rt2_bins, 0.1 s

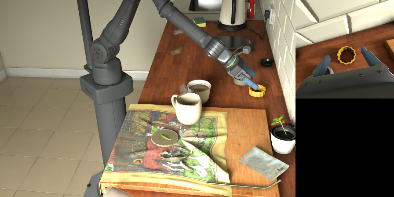R 661 362 64, 54 54 -64, 70 -71 0, 98. Camera 1564 -779 849, -71 47 -52, 58 81 -6

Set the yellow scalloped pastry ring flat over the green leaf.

0 129 129 125 128 128 128 27
